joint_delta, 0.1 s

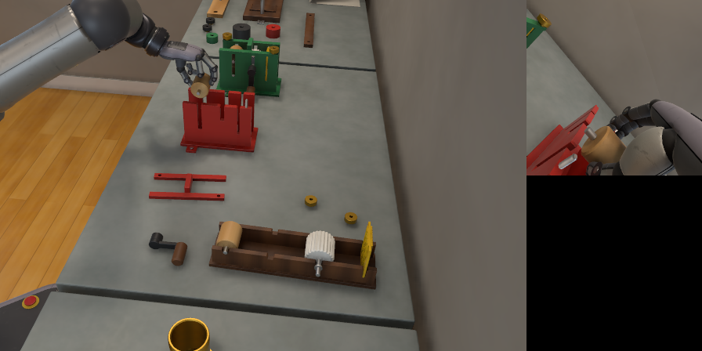R joints 119 14 57 99 -116 -89 121, 565 -43 946, 27 -20 -94, 75 -57 34, 34, tips 13 15 104, 20 62 105, 5 62 105, -9 36 47. Torso joints 704. Base. Camera 129 -965 1515, 43 64 -64, 85 -53 4

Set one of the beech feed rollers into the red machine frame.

R494498496500496502506485t502522495i499489498m500489497r500500500 B500500500
